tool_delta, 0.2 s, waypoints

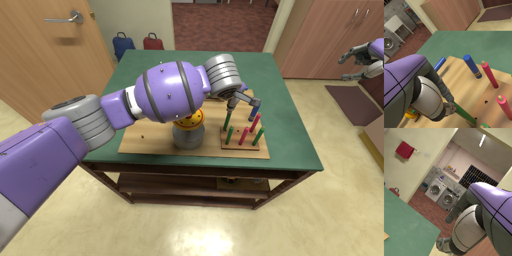R 437 274 416, -12 82 56, -17 -57 80, 17, tips 15 24 124, 15 69 125, 6 44 74, -10 40 66. L 131 400 378, 2 100 4, -50 5 -86, 0, tips 14 -37 124, 16 -53 126, 7 -44 69, -10 -41 61. Base. Head 3 53. Camera 549, 0 80 60, 100 0 0

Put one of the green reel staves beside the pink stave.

R500500500500500500501t500500500i500500500m500500499r500500500 L496522461500499489500t502495499i501506498m500500497r500500498 B500500500
